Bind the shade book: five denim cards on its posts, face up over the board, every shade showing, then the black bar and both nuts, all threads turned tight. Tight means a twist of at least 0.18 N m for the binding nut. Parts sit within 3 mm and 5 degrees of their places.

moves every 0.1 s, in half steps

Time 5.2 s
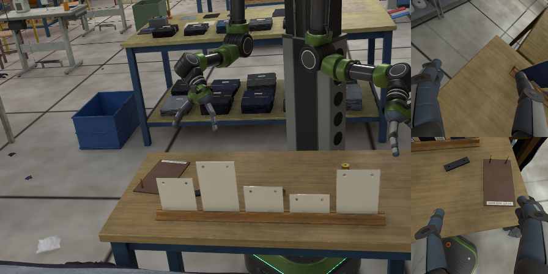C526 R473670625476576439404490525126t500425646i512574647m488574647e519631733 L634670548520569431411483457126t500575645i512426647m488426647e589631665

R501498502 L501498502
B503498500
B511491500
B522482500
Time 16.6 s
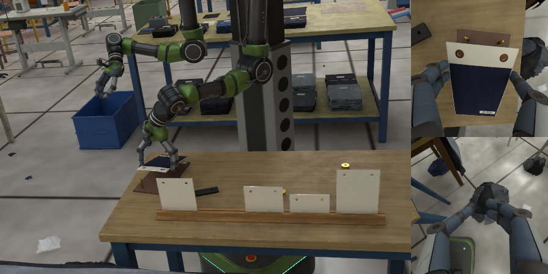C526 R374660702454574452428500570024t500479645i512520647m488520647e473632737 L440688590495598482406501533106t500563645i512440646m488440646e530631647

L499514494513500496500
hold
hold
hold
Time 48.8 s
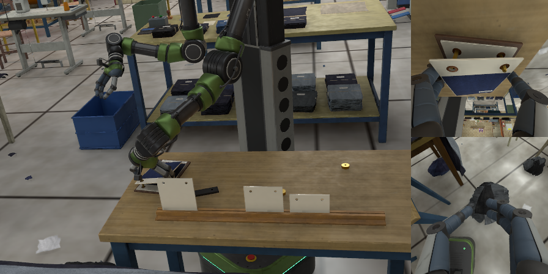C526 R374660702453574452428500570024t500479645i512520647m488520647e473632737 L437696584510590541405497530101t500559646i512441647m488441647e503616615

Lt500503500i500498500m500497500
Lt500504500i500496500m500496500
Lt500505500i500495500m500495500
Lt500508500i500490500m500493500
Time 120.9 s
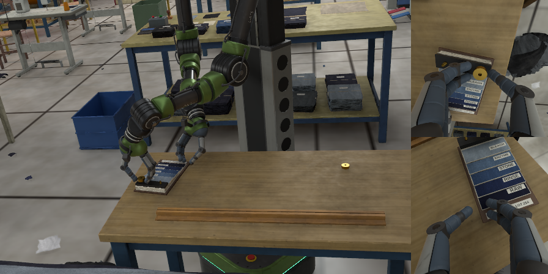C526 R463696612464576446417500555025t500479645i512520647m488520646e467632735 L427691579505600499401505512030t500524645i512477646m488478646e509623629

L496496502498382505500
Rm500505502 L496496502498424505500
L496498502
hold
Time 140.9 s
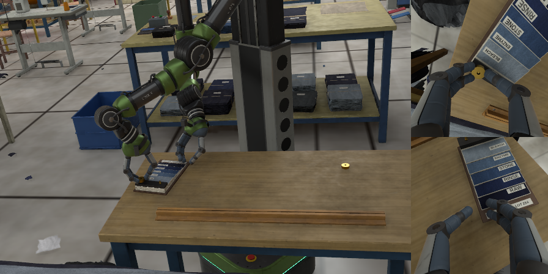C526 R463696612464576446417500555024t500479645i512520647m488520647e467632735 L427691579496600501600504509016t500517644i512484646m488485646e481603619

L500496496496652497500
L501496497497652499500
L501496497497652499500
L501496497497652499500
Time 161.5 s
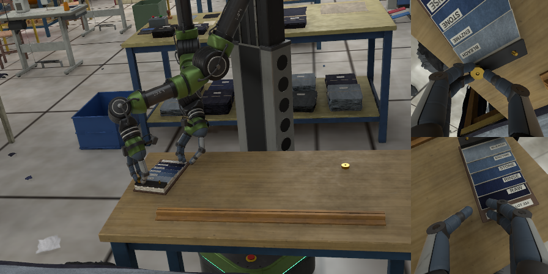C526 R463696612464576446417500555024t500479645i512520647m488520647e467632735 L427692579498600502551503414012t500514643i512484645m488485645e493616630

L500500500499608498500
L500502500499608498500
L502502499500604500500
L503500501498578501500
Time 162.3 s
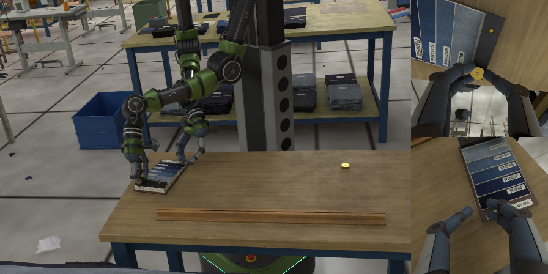C526 R463696612464576446417500555024t500479645i512520647m488520647e467632735 L426692579500600502484502401013t500514643i512484645m488485645e504623635

hold
hold
Rm500505502 L503502501500536500500
L503502501499566498500
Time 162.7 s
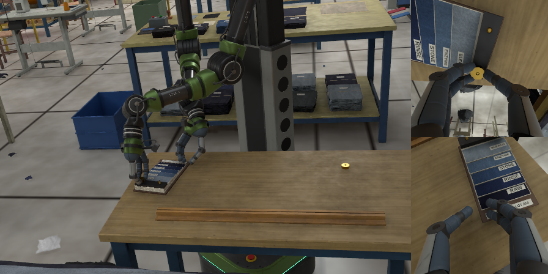C526 R463696612464576446417500555024t500479645i512520647m488520647e467632735 L426692579500600502481502402013t500514643i512484645m488485645e505624635

L503502501499566498500
hold
hold
hold
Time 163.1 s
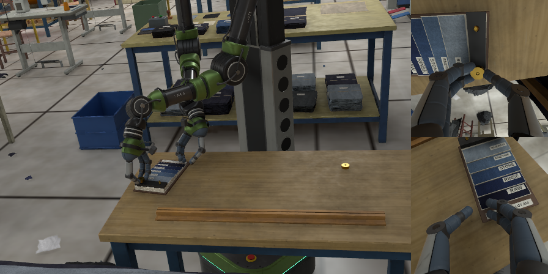C526 R463696612464576446417500555024t500479645i512520647m488520647e467632735 L426692579501600502455502411013t500514643i512484645m488485645e508625636

hold
hold
Lt500479490i500520492m500518493
Lt500493497i500507498m500507498
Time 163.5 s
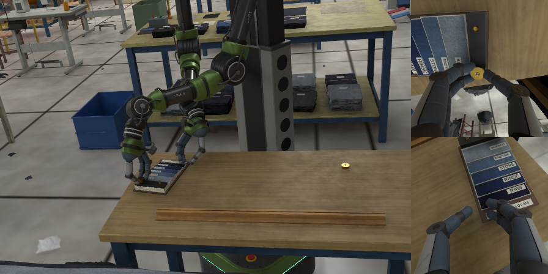C526 R463696612464576446417500555024t500479645i512520647m488520647e467632735 L426692579501600502454502411013t500514644i512484646m488485645e508625636

Rm500506501 Lt500501500i500499500m500499500
Lt500502500i500498500m500498500
Lt500502500i500497500m500497500
Lt500503500i500497500m500497500
Rm500505502 Li500497500m500497500
Li500497501
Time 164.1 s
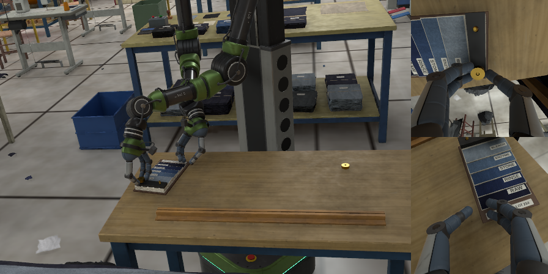C526 R463696612464576446417500555025t500479645i512520647m488520646e467632735 L426692579501600502454502411021t500519644i512482645m488481646e508625636

Rm500505503 Li500496501
hold
Li500496501
Li500496501
Li500496501
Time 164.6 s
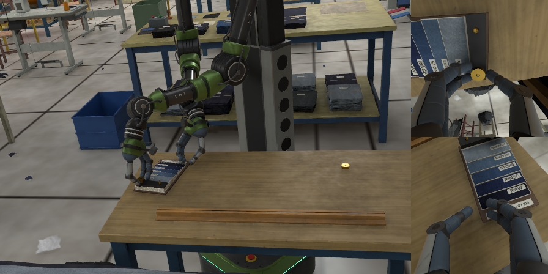C526 R463696612464576446417500555025t500479645i512520647m488520646e467632735 L427693579502600502454502411024t500520644i512479646m488480646e508625636

Li500499500
Li500501500
Li500502500
R502510504 L500492500
Re499484494 L500484500e500484500
Rm500505503e500472491 L500472500m500501500e500472500
Re500460487 L501462502e500460500
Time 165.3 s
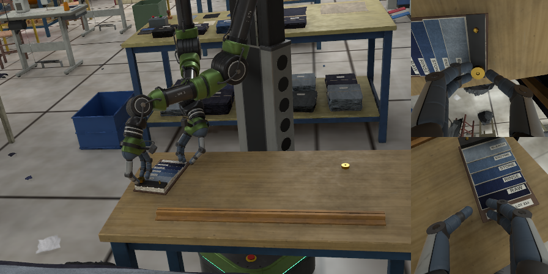C526 R463696612464576446417500555025t500479645i512520647m488520647e467630735 L427691579501600502454502411023t500520644i512479646m488480646e508623636

Rm500504502e501454484 L501456502m500500499e500456500
Re500454482 L501456502t500502500i500499500m500498500e500456500
R500510504e501458484 L500460500t500503501m500498501e500458500
Re500468487 L500470500t500503501i500498500m500498501e500468500
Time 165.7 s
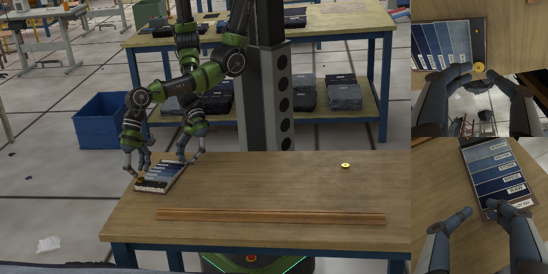C526 R463696612464576446417500555025t500479645i512520647m488520647e467623733 L427684579501600502454502411025t500521644i512479646m488479646e508617636

Lt500503501m500498501e500480500
hold
hold
hold
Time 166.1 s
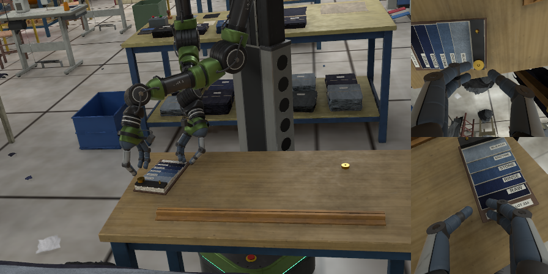C526 R463696612464576446417499555024t500479645i512520647m488520647e467621732 L426682579501600502454502411029t500524645i512477646m488477646e508614636

L521496501501492502500t500504500i500496500m500496500
L543496501501484502500
L577496502501472502500
L602496503503462501500
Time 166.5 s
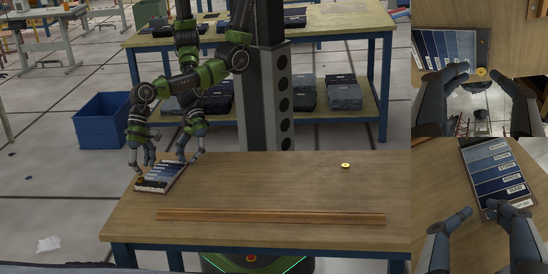C526 R463696612464576446417500555024t500479645i512520647m488520646e467621732 L433681579500600502462502408036t500527645i512474646m488474647e512616638

L623496504503454501500
L636496504503450501500
L643498505504448503500
L648500505503448501500
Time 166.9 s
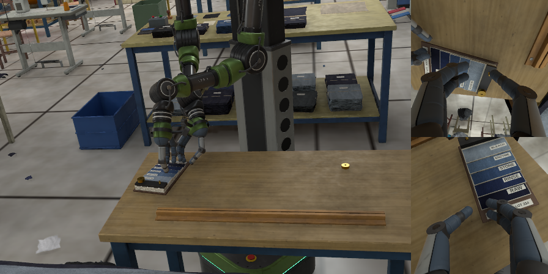C526 R463696612464576446417499555024t500479645i512520647m488520646e467621732 L454681579498600504487504401037t500528645i512473646m488474647e525620644

L650500506503448501500
L650502506503450501500
L652502505503450501500
L652504505503450501500
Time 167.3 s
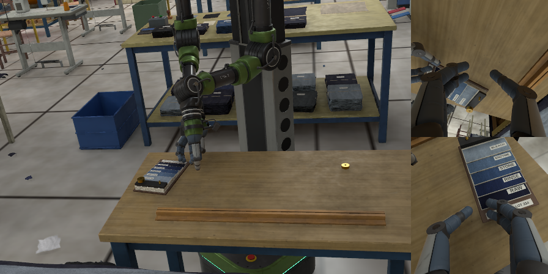C526 R463696612464576446417499555024t500479645i512520647m488520646e467621732 L478681580496600505515505401037t500528645i512473646m488474647e538621653

L653504507503450501500
L651506508503452501500
L651506508503452501500
L650506506503452501500
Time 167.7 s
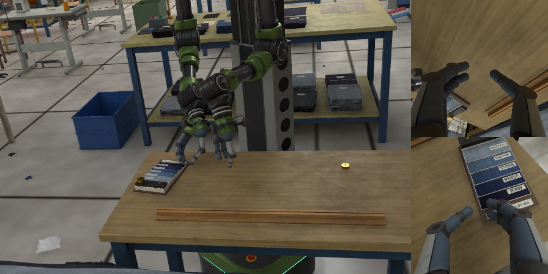C526 R463696612464576446417499555024t500479645i512520647m488520647e467621732 L498682581493600505537507407037t500528645i512473646m488474647e546620663

L650508506503452501500
L650508506504452498500
L651510508504452498500
L652510505502452499500
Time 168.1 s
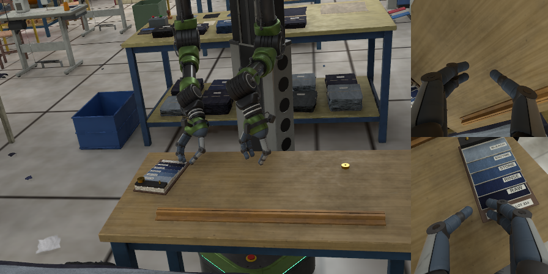C526 R463696612464576446417499555025t500479645i512520647m488520647e467621732 L525684582491599505562510422037t500528645i512473646m488474647e546619673

L652512505502452499500
L652512505503450501500
L650514506503450501500
L650514506503450501500
